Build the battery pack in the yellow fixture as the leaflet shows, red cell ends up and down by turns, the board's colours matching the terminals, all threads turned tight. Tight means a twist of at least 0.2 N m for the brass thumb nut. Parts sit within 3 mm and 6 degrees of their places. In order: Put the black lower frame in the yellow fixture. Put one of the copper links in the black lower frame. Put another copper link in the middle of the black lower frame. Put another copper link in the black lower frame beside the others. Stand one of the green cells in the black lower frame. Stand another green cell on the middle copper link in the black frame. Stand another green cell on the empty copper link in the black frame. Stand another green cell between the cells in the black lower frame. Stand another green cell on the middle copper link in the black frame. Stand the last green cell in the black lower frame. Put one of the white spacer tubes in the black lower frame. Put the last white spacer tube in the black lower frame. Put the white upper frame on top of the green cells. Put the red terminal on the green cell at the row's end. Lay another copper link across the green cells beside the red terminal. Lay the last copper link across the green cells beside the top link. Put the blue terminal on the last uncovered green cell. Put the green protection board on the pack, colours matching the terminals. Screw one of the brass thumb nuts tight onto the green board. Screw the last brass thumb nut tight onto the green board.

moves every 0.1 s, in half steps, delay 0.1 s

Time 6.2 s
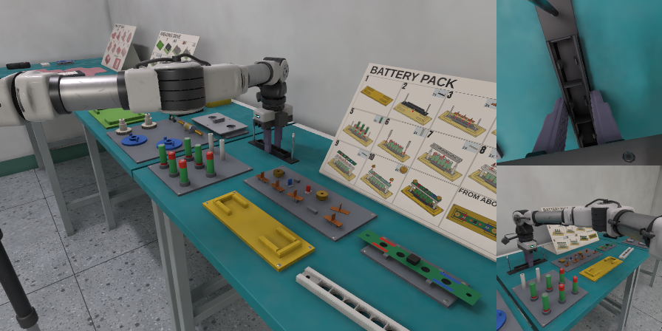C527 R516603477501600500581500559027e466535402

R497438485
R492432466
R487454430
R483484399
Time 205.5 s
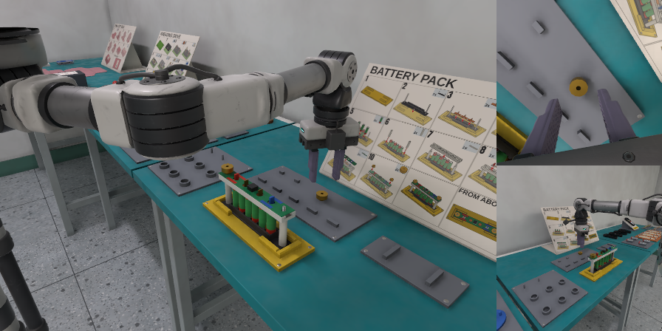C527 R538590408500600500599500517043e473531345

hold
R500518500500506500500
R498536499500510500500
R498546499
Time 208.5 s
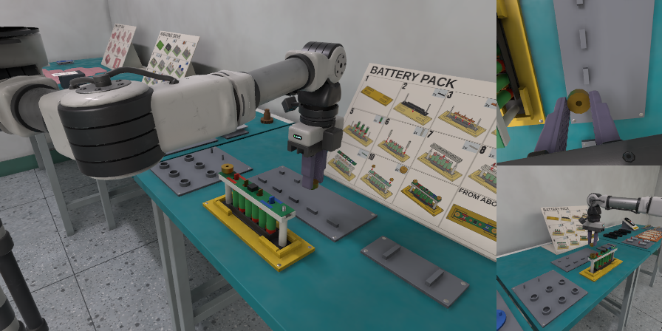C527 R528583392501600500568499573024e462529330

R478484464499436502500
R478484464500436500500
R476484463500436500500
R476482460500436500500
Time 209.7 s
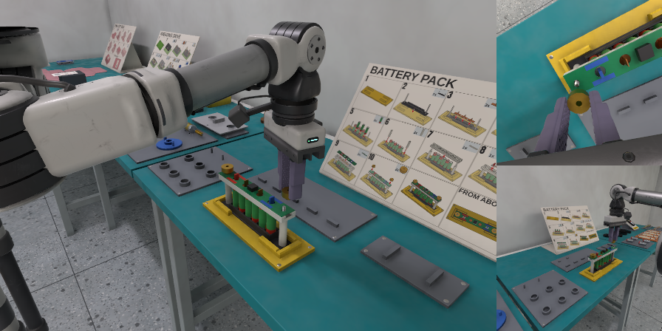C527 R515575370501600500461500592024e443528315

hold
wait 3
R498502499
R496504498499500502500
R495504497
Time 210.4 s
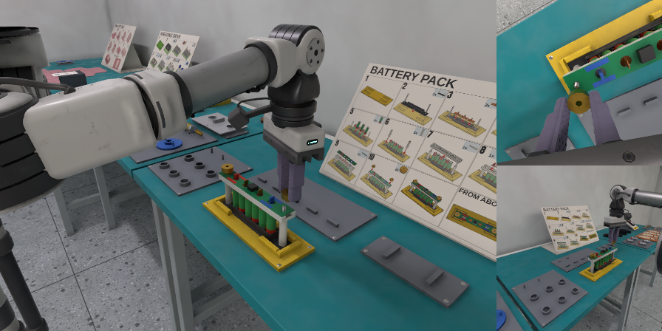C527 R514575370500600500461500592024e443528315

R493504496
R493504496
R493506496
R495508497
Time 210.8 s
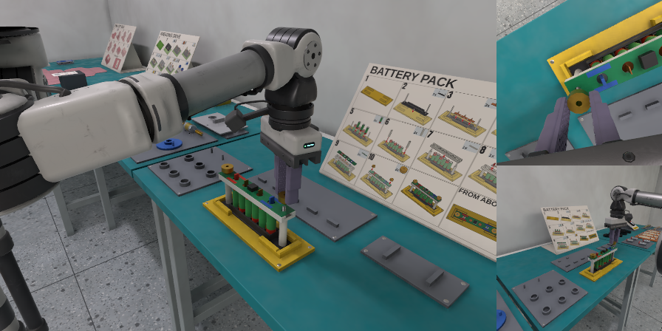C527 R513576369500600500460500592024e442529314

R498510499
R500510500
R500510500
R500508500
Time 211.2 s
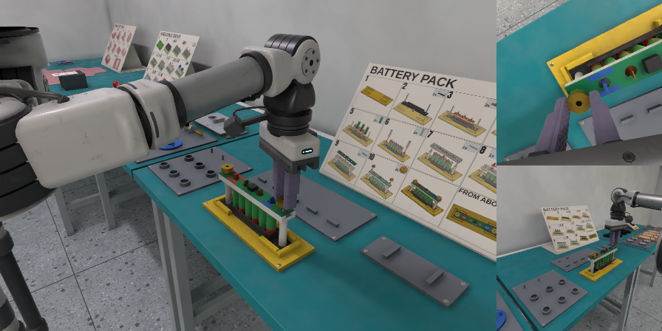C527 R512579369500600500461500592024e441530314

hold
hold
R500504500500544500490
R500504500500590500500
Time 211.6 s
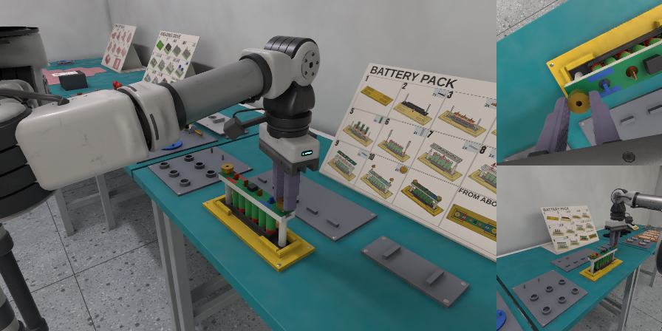C527 R512579369500600500464500593024e441530314

R500504500500608500500
R499504502500608500500
R499504502500608500500
R501504503500610500500e500498500
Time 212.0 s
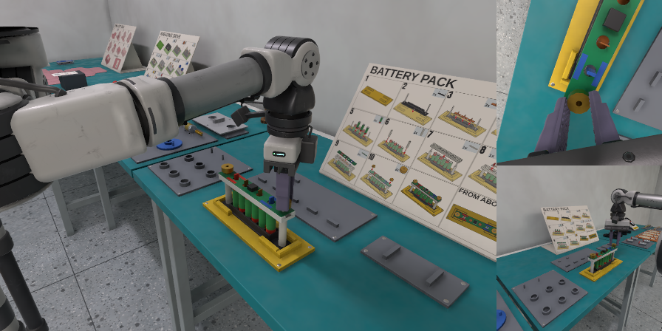C527 R512579368500600500541501591024e441528314

R501504503501610498500
R501504503501608498500
R499504502500608500500
R501504503500610500500
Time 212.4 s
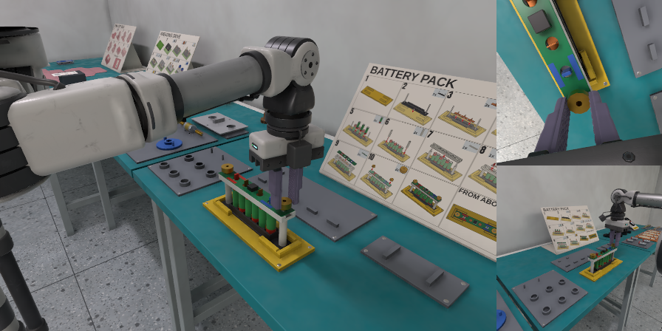C527 R512579368500600499594500534024e441526314

R501504503501610498500
R501504503501610498500
R501504503501610498500
R501504503501608498500
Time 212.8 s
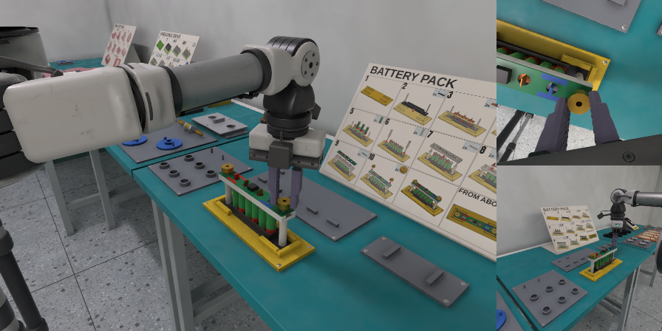C527 R512579368500600499589500454024e441523314

R502504501501608498500
R502504501500610500500e499490502
R500504500500610500500
R500504500500610500500
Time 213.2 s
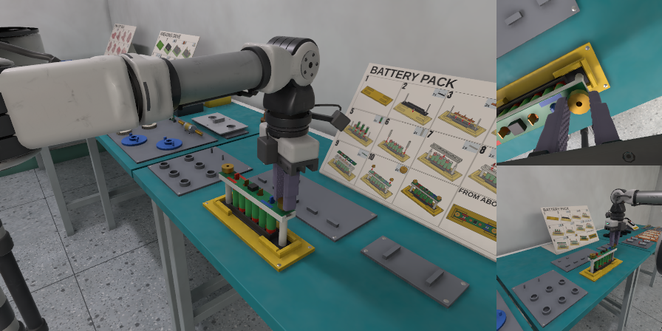C527 R512579369500600499529499404024e440520315

R502504501500610500500
R502504501500610500500
R502504501501608498500e497488501
R500504500501608498500
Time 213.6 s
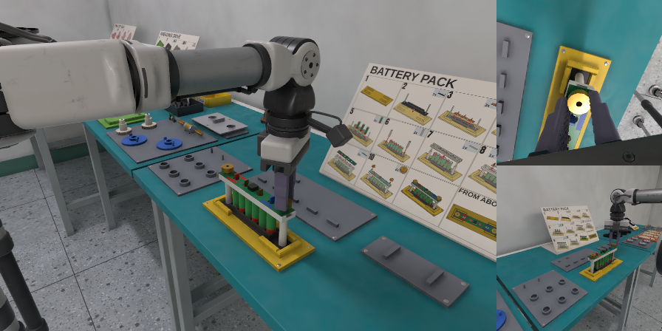C527 R512579369499600499450499413024e440516316

R502504501500610500500
R502504501500610500500
R502504501500610500500
R500504500501610498510
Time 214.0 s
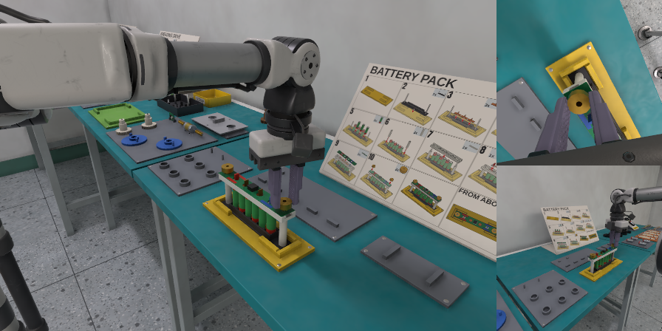C527 R512579369499600499403499476024e440512316

R500504500501608498509e495482504
R502504501500602500500
R502504501500566500500
R500502500500520500500
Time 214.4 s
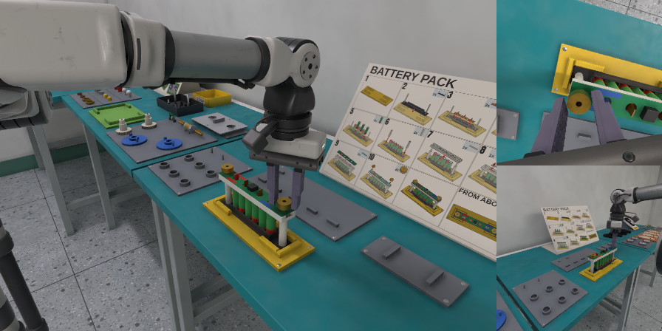C527 R513579369500600500413500549033e439507318

R500500500500464500500
R500500500500420500500
R500500500500400500500
R500500500500396500500
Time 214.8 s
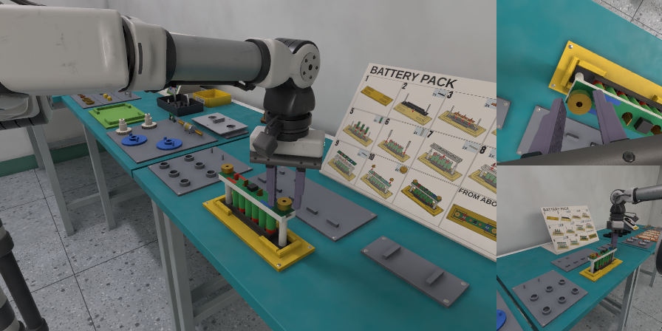C527 R513580369500600500401500516033e439508317

R500500500500394500500
R500500500500394500500
R500502500500396500500
R500502500500396500500
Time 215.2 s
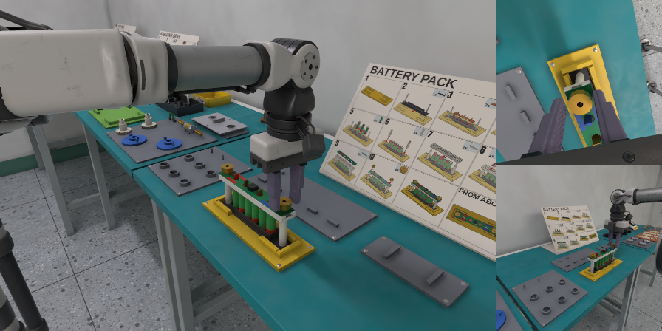C527 R513580369500600500419500441033e440513316

R500502500500396500500
R500500500500396500500e503528495
R500500500500396500500
R501502498500396500500
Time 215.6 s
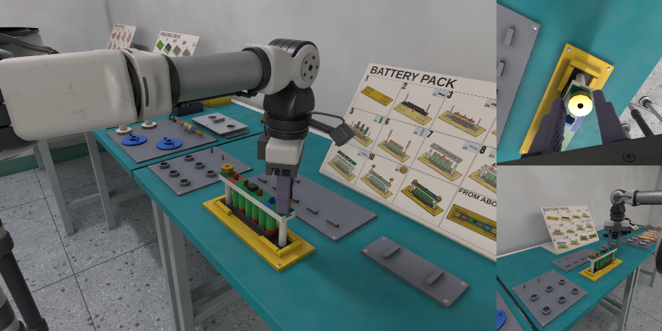C527 R513580369500600500484500401033e440518315

R500502500500396500500
R500500500500396500500
R500500500500396500500
R500502500500396500500
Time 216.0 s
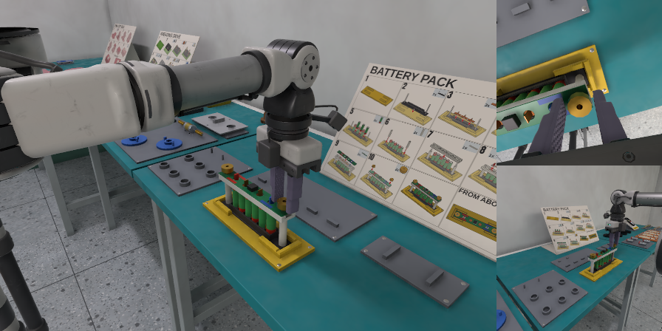C527 R512580369500600500559500419033e440522314

R500502500500394500500
R500502500500394500500
R500500500500396500500
R500500500500396500500
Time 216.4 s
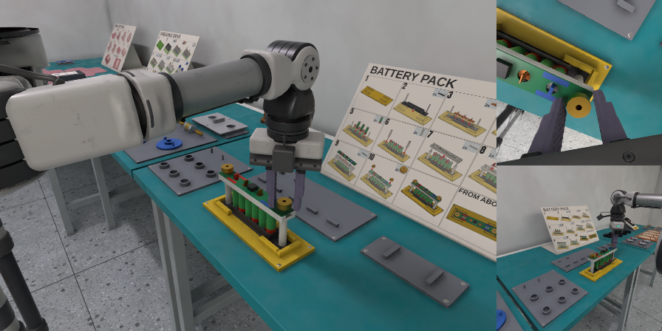C527 R512580369500600500599500485033e441525314

R500502500500396500500
R500502500500396500500
R500502500500396500500
R500500500498396499500
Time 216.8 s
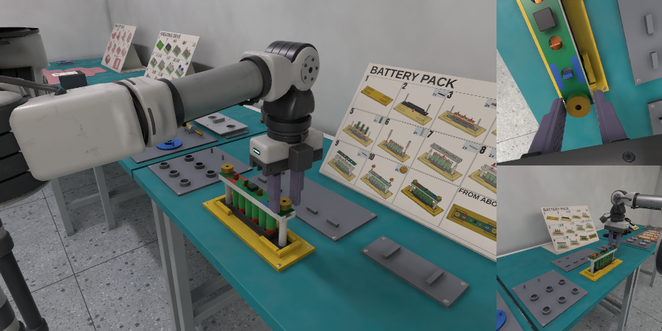C527 R513581369500600500581500559033e441527314

R500500500498396499500
R500500500499396502482
R500500500499396502500
R500500500500402500500
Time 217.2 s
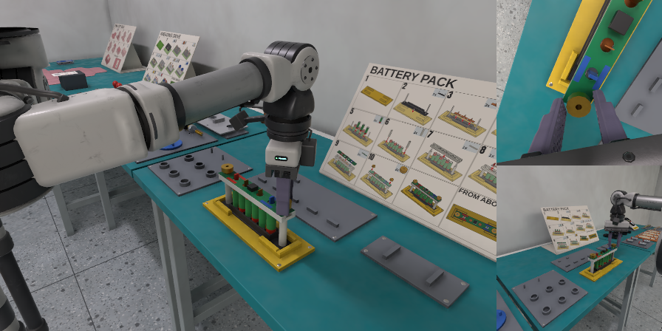C527 R513581369500600500516500599032e441529314

R500502500500438500500
R500502500500478500500
hold
hold
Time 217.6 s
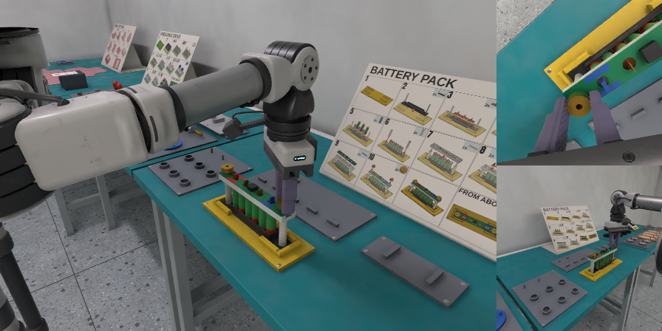C527 R512581369500600500479500598025e441530314

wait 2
R500502500500544500500
R500502500500588500500
R500502500500604500500e500498500
R500502500500604500500
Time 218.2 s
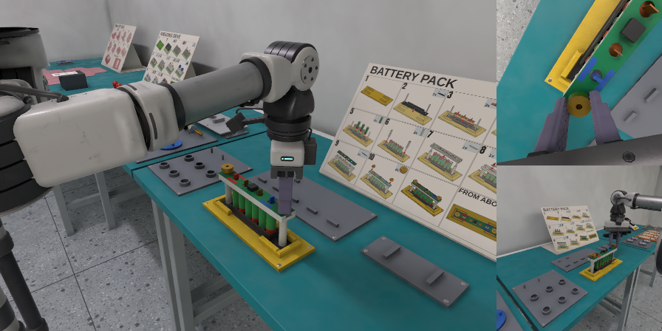C527 R512581369500600500520500598025e441529314

R500502500500604500500
R499502502500604500500
R499502502501604498500
R499502502501604498500
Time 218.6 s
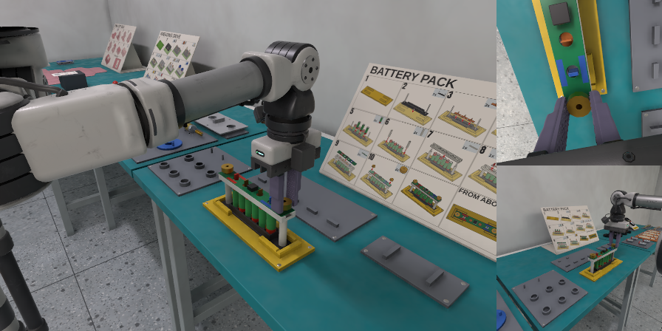C527 R512581368500600499583501555025e441528314

R501502503500604500500
R501502503500604500500
R501502503501604498500
R501502503501604498500e495496497
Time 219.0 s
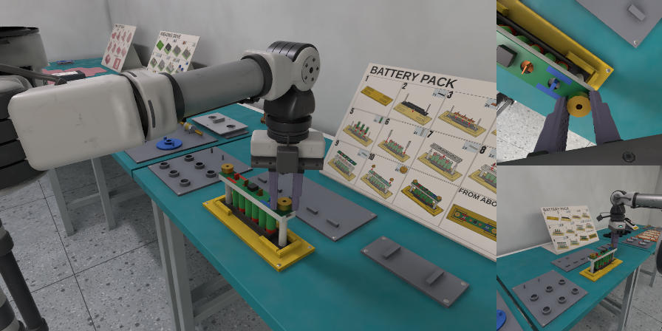C527 R512581368499600499598501480025e441525314

R502502501501604498500
R502502501501604498500
R502502501499604497500
R502502501499604497500
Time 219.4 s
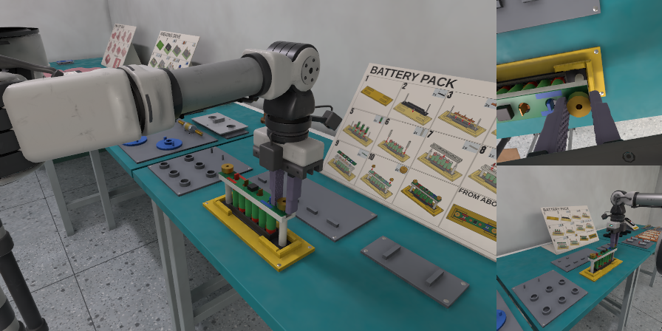C527 R512581368499600500556500417025e440523314

R502502501501604498500
R502502501500604500500
R502502501498604499500e501488503
R502502501500604500500
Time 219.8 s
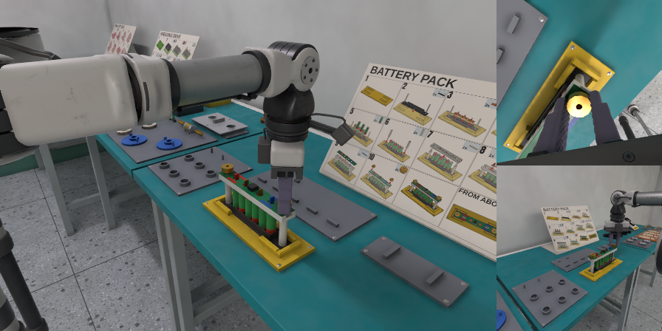C527 R512581369499600500481500402025e440519315

R502502501501604498500
R502502501501604498500
R502502501500604500500
R502502501500604500500
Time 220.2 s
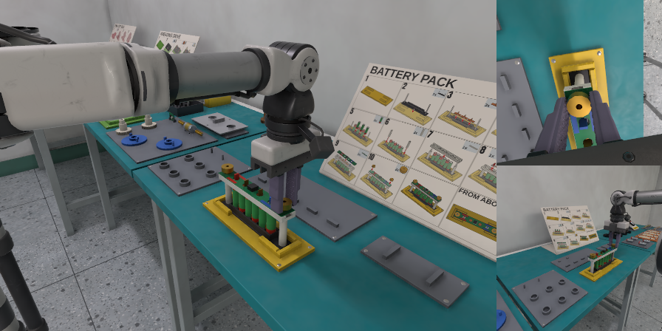C527 R512581369500600500417500444025e440516315

R500502500500604500500
R500502500500604500510e498486504
R500502500500604500507
R500502500500598500500
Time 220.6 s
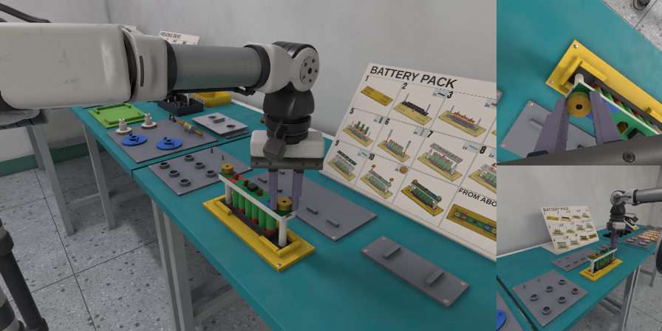C527 R512581369500600500402500518025e439511316

R500502500500564500500
R500500500500518500500
R500500500500462500500
R500500500500418500500
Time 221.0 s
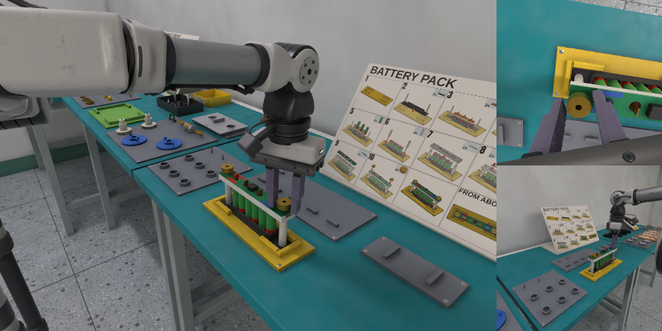C527 R512581369500600500413500549032e439509317

R500500500500398500500
R500500500500396500500
R500500500500396500500
R501500498500396500500e503526495
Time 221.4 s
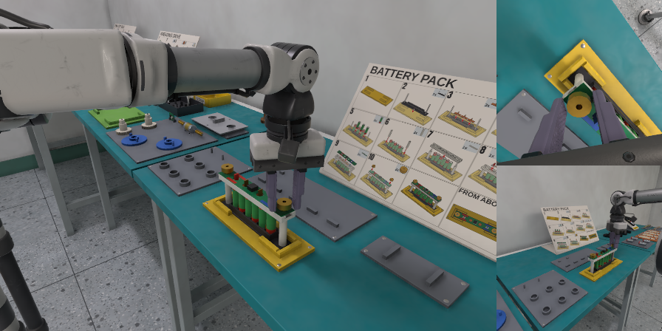C527 R512581369500600500403500477032e439513316

R501500498500396500500
R500500500500396500500
R500500500498396499500
R500500500498396499500
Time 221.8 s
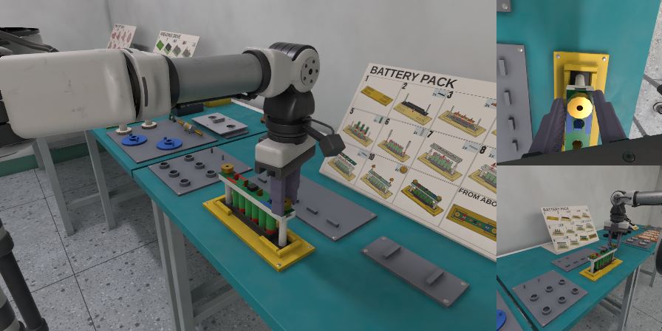C527 R512581369500600500447500415032e440518315

R500500500500396500500
R500500500500394500500
R500500500500394500500
R500500500499396502500
